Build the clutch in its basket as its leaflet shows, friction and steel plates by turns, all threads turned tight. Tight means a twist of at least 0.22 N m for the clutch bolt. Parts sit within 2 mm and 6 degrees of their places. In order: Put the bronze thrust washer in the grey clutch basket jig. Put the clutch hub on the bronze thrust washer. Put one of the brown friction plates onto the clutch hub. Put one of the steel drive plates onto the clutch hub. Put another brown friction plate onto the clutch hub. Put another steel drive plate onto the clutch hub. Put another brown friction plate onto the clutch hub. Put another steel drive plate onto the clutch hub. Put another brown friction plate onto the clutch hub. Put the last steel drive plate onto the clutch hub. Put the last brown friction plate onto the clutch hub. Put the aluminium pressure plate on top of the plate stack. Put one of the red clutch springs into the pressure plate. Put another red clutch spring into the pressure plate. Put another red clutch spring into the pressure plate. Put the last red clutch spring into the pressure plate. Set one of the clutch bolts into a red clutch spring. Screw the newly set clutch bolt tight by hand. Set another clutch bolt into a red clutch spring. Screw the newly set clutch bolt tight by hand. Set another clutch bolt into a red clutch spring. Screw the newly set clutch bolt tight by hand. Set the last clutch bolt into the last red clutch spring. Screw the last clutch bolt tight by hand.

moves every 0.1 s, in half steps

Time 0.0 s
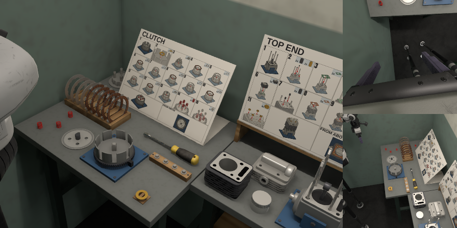C537 R384641449501600500590500456110e326620390

hold
B505499500
B515496500
B525493500
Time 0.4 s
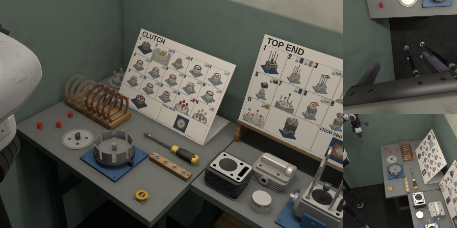C537 R386641452501600500590499456110e328620392

B525493500
B515496500
hold
hold
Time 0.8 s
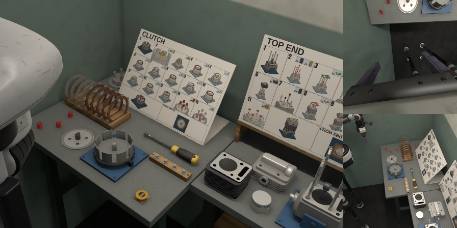C537 R390641456501600500590500456110e333620398

hold
hold
hold
hold
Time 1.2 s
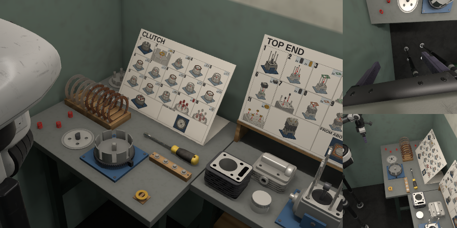C537 R390641456501600500590500456110e332620397

R512506501500500500460e502480497
R529514501500502500460e506456492
R555526502500504500460e512428497
R574536504500504500500e519426518
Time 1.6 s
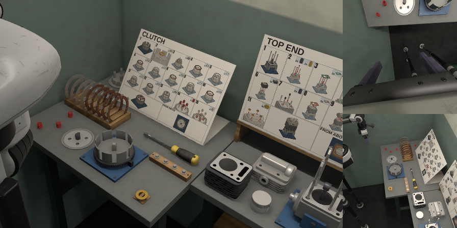C537 R395644456500600500589500455100e333612396

R594544503500504500460e522446552
R605548501501504498464e524470579
R607552498501506498500e531482594
R608552494501506498500e539482600
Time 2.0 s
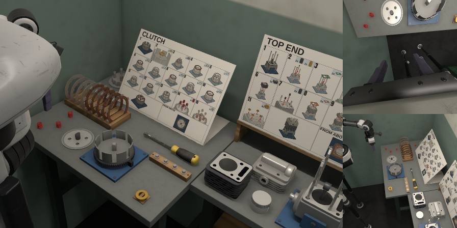C537 R418655457500600500587500451062e339603410

R609552489500506500500e546484607
R609552485500506500500e558482611
R607554481501506498500e568484608
R605552477501506498500e575510615
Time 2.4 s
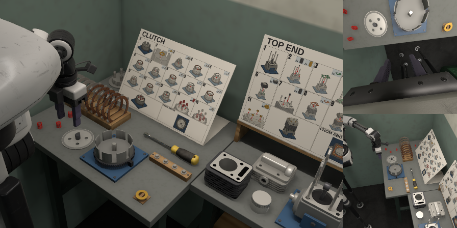C537 R437664454499600500585500448050e350599432

R606552473501506498500e586532621
R607552468500506497500
R603552463500506497500
R601550459501506498500
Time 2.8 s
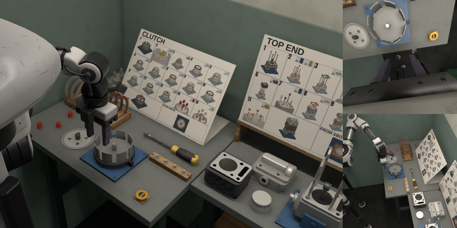C537 R461677447500600500583500444050e370604455

R599552455500506500500
R597552451500506500500
R592552450501506498500e631518554
R584550452501506498500e623520541
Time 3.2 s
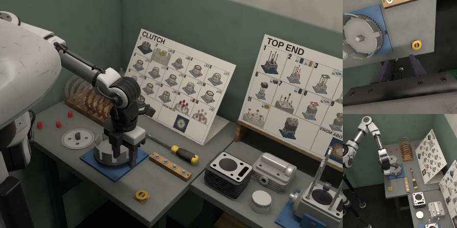C537 R481687437500600500580501441050e397607470

R565548461e601524528
R547544472498502499500e570528519
R526534484
R509522494
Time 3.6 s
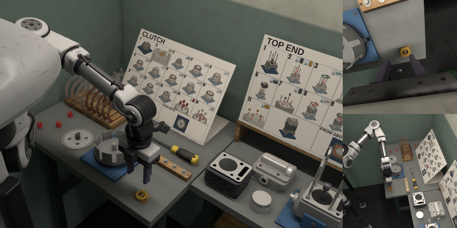C537 R489696432500600500580500439050e413612474

R501510498
R500504500
hold
hold
R502508497
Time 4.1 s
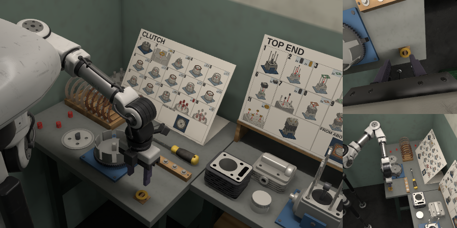C537 R489697431500600500580500440050e414613474

R505518493
R509534487500502500500
R512546484
R510550485
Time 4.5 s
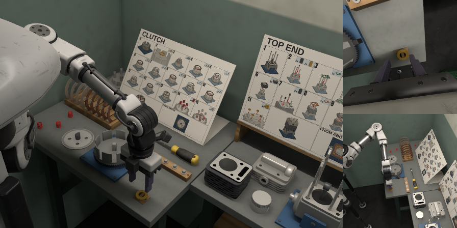C537 R491703429500600500579500439050e418617475

R507546490501500498500e522522504
R503532495
R502520497
hold
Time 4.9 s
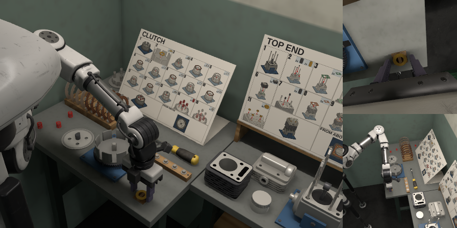C537 R492710428500600500579500439050e421621476

hold
hold
R499500502500500500460
R502500501500500500460
R502500501500500500460
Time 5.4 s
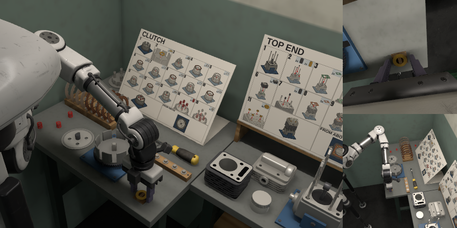C537 R492710428500600500579500439043e421621476

R500500500
R498500499500500500464
hold
R500500500
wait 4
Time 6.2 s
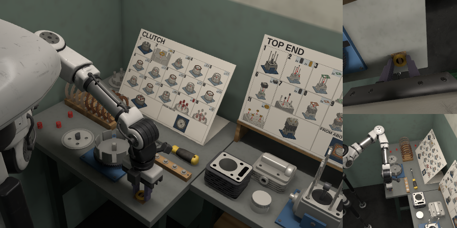C537 R492710428500600500579500439033e421621476

R500492500
R499482502
R494466508
R490452517
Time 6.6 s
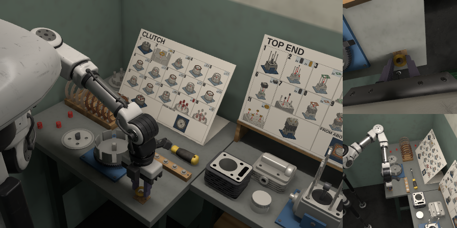C537 R491707428500600500579500439033e420619475

R479444536
R466446554e427456485
R454452575
R447456588
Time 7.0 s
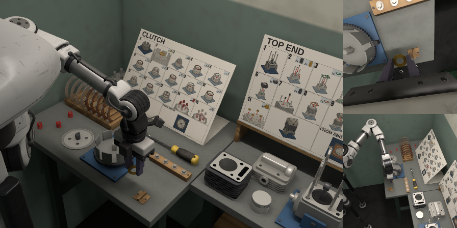C537 R484695441501600500579500439033e405611473

R444460592
R444462592e412478464
R448468590e424480465
R451478585e441490470
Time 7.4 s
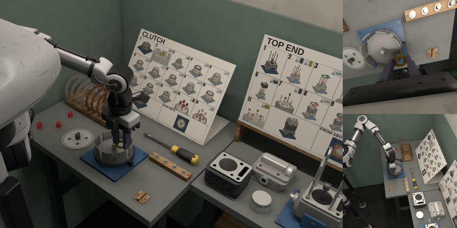C537 R472688460501600500579499439033e386607466

R458500569
R469524549
R483542527
R493548513
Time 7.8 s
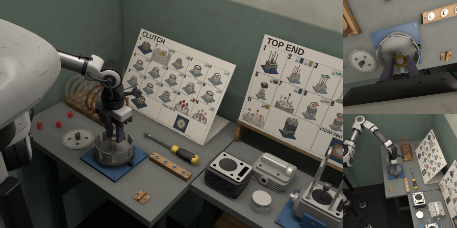C537 R467693469500600500579500439033e379610463

R499538504
R502522501
R501508498
hold
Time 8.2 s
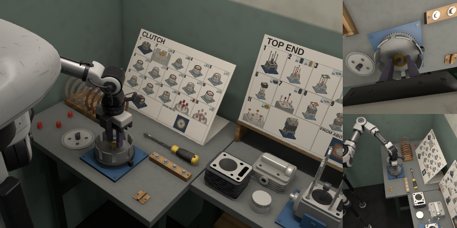C537 R467697469500600500579500439033e380613464

hold
hold
R499502502499500502500
R498504503
R499512504e503500502
